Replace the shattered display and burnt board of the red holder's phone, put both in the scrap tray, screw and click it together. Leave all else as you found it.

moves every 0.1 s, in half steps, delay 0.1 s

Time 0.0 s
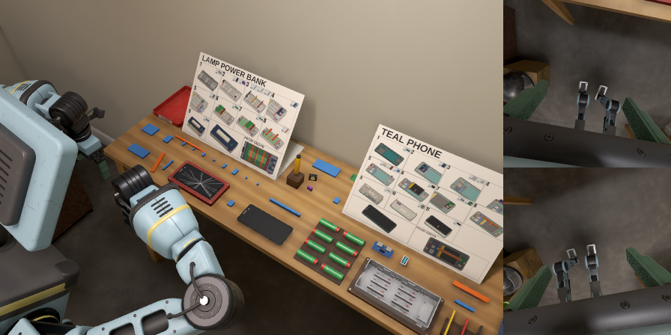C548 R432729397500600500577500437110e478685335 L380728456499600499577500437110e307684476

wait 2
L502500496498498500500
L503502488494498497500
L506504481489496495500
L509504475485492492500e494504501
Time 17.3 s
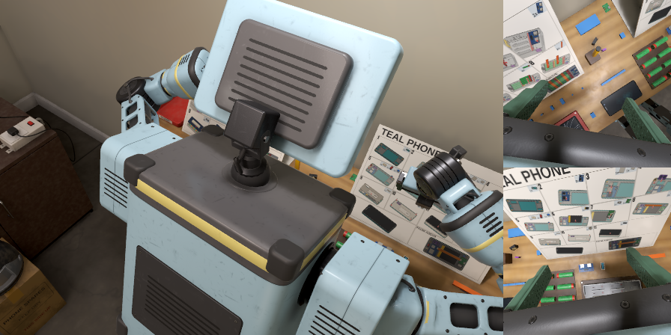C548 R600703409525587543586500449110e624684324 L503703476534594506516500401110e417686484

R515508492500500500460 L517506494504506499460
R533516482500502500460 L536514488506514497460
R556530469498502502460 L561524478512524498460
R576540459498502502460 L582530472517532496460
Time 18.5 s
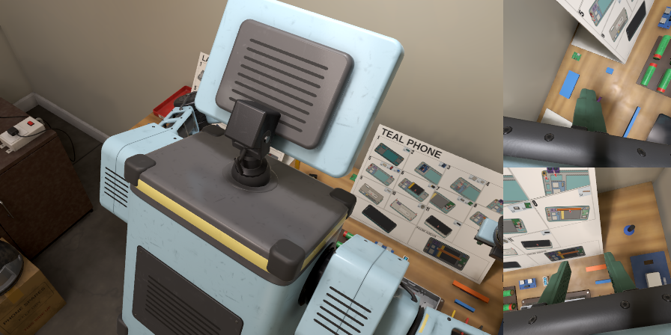C548 R646727384525590537583500444050e613673289 L553727467547587513459535415000e456699482

R594556459 L577570542511514493500
R592562471498504500500 L573570542509512493500e534518484
R588572491 L560564536507508495500
R582578508498502500500 L545558528504504497500
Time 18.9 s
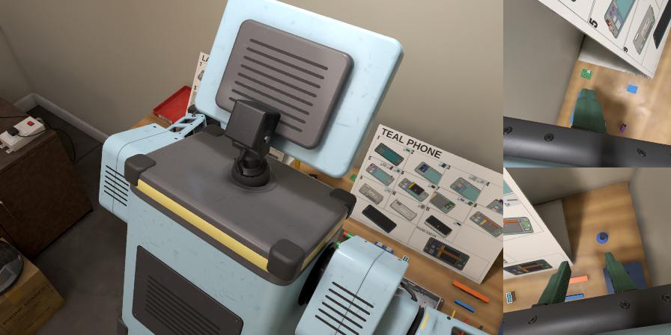C548 R666741378524590535581500442050e615678292 L568741475551585514453542422000e464704479

R572580521e522556561 L536556521502502498500
R563574526 L532558518
R547556526 L528558516
R530540518 L527558513
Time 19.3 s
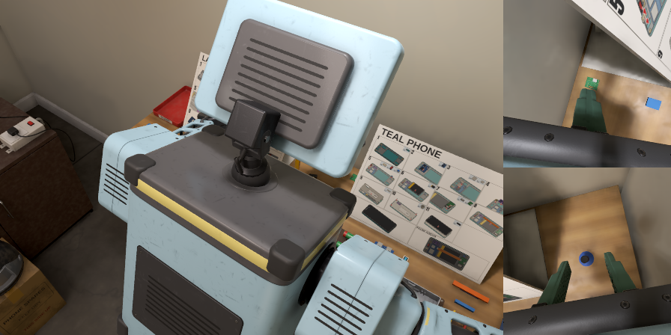C548 R678755382524591534581500442050e618687301 L575752479552584514453542423000e469706475

R515518510 L525546511
L519538508
L509522505
hold
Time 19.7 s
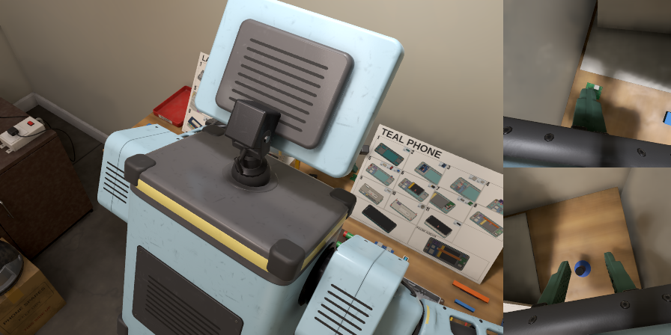C548 R681758383525591534581500442050e619691307 L580762481552584514453542423000e474710471

hold
hold
R487508504 L508510501
R477518507 L516520502
R479528505 L520526503500500502500
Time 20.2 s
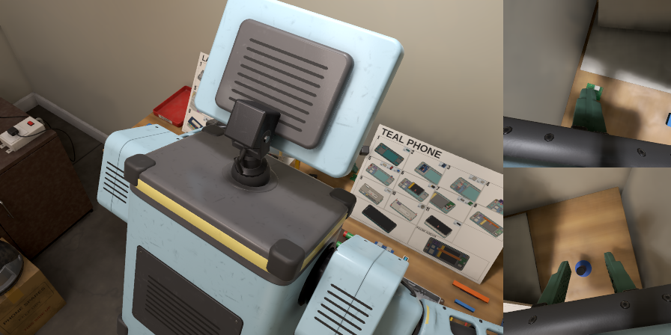C548 R679759384525591535581500442050e619691306 L581763481552584515453543423000e476711470

R488534502500500500484 L520526503
R494536501 L514522502500500502500
R498534500 L506516501
R500518500 L502512500
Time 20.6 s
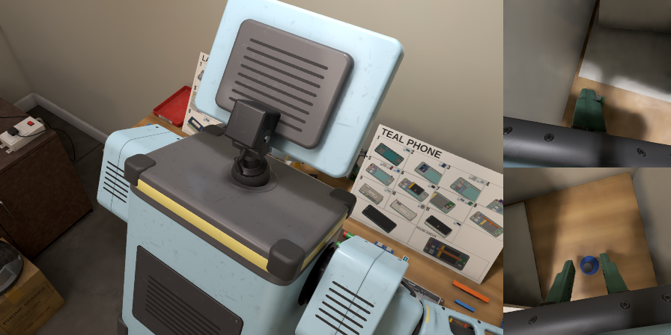C548 R677767384525591534581500442034e618694307 L584768482551585514453542422000e480712467

R500506500 L500512500
hold
hold
hold
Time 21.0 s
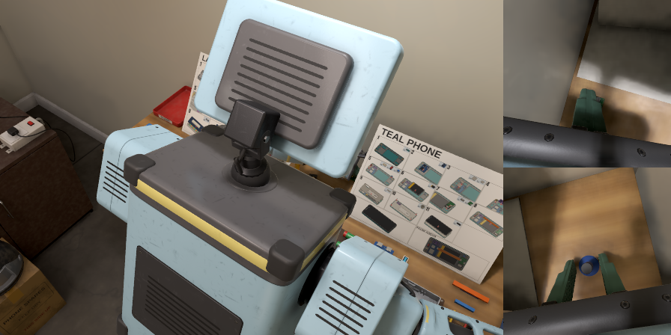C548 R677768384525591534581500442034e618695307 L585769481551585514453542423000e481712466

R502500500500500500466 L496506499499500504500
L490506497499500506500
L483506494497500510500
L479506491496500514500
L477508491496500514500
